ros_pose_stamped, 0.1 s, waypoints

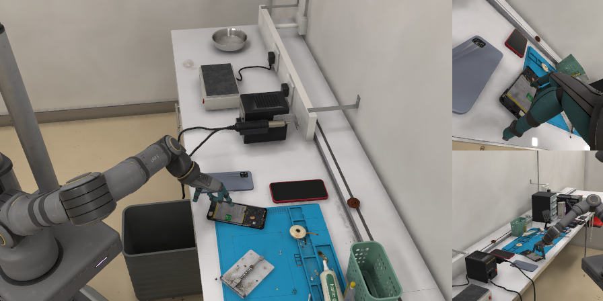R 299 415 38, 4 3 -100, 91 42 5, 63, tips 13 -11 103, 13 94 102, 6 36 62. Camera 830 -242 1005, -44 59 -68, 80 60 0
pose: {position: {x: 0.2994, y: 0.4154, z: 0.0380}, orientation: {x: 0.540, y: 0.841, z: 0.024, w: 0.010}}
gripper: {position: 0.0631}
thumb: {thumb_x: 0.0133, thumb_y: -0.0109, thumb_z: 0.1031}
index: {index_x: 0.0131, index_y: 0.0936, index_z: 0.1019}
middle: {middle_x: 0.0056, middle_y: 0.0362, middle_z: 0.0619}

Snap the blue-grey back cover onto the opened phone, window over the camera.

pose: {position: {x: 0.2952, y: 0.4240, z: 0.0496}, orientation: {x: 0.475, y: 0.878, z: 0.034, w: 0.036}}
gripper: {position: 0.0616}
thumb: {thumb_x: 0.0132, thumb_y: -0.0114, thumb_z: 0.1030}
index: {index_x: 0.0128, index_y: 0.0901, index_z: 0.1040}
middle: {middle_x: 0.0056, middle_y: 0.0366, middle_z: 0.0618}
